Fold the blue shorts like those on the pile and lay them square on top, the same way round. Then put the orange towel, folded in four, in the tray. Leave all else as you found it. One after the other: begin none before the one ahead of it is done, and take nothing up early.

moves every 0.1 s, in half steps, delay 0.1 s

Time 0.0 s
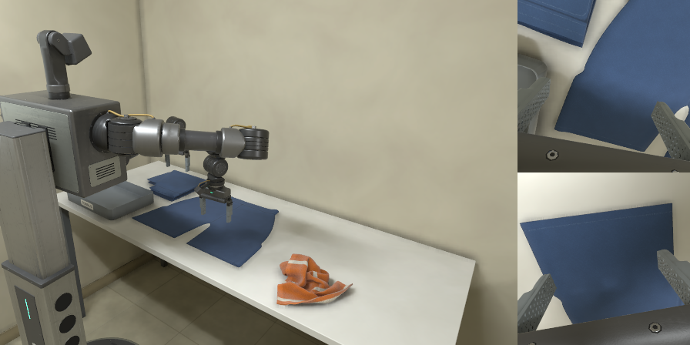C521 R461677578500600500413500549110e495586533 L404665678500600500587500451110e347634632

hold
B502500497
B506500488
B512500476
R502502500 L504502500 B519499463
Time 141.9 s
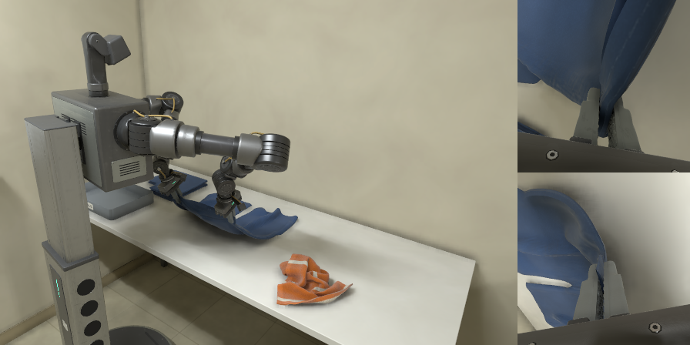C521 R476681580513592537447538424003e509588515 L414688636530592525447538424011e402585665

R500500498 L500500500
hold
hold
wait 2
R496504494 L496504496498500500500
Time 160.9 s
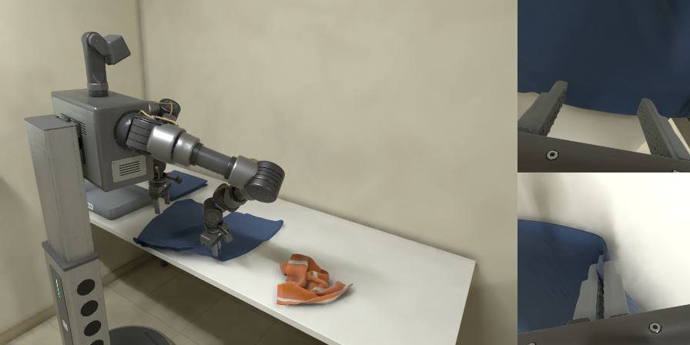C521 R463707560504597523444521420003e505607507 L398690623502600506476507403077e397594670

L513496569504472500500
L513500565504472500497
L513500565502470500500
L513500565502470500500
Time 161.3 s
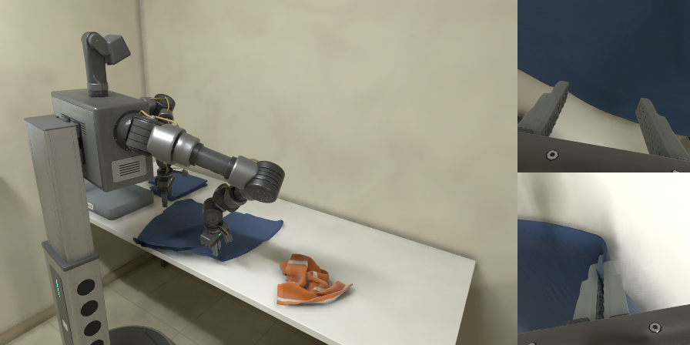C521 R463707560504597523444521420003e504607507 L400689637500600509496509401074e389590680

L515500567502470500500
L515502567504470500496e471486527
L515504567504470500500
L517504567504468500500
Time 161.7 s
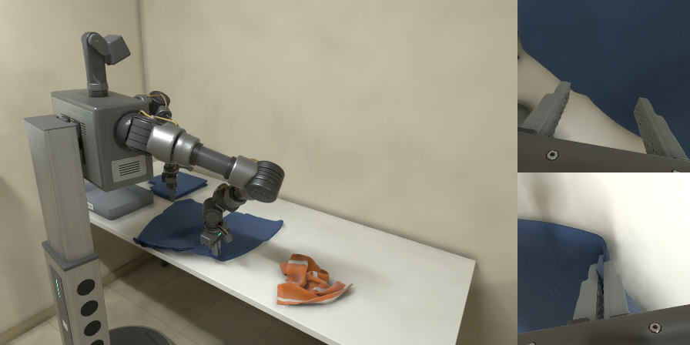C521 R463707560504597523444521420003e505607507 L404690652497599511520511403070e380588688

L519504567502468500500
L519506567502470500497
L517506563502472500500
L516506555502476500500
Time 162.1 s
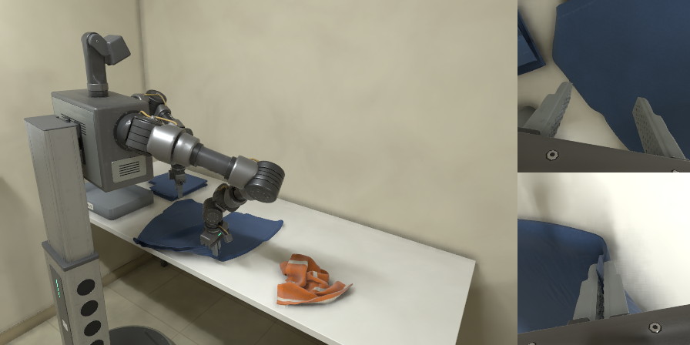C521 R463707560504597523444521420003e505607507 L408691664494599512538513409067e376588691

L514506545502482500500
L511504532502486500500
L505502516
hold
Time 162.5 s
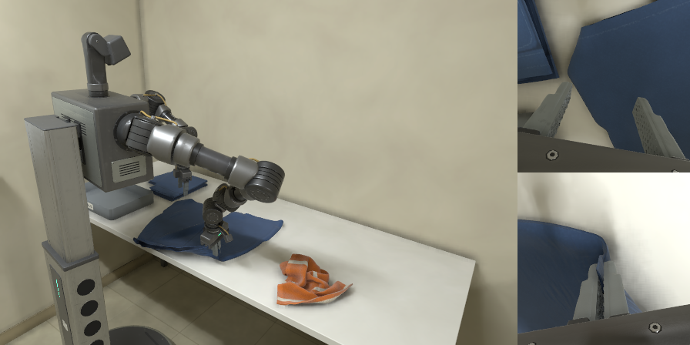C521 R463707560504597523444521420003e505607507 L411692673493599512550514414067e374588692

hold
hold
L506506504498500498500e504496498
L516512509496500498500e502504498
L523520513494500496500e498512500
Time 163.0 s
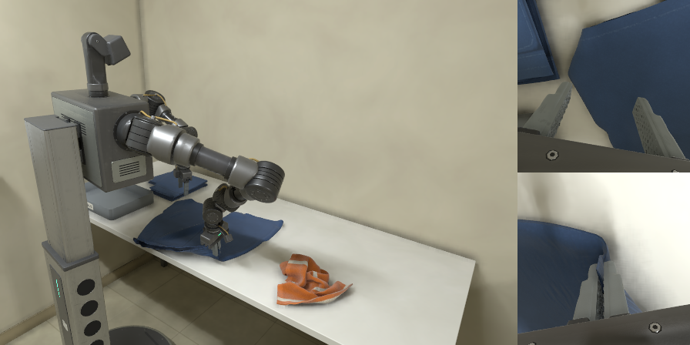C521 R463707560504597523444521420003e505607507 L411692673494599511550513414067e375589692

L527526513492500496500
L527534513490500494500
L527538513490500494500
L522542511490500494500
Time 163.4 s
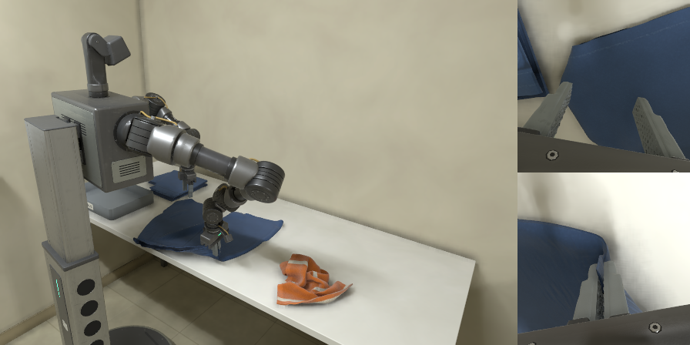C521 R463707560504597523444521420003e505607507 L416697675496600506550507414067e374592692

L516542507490500494500
L508542504
L504538504
L500532500
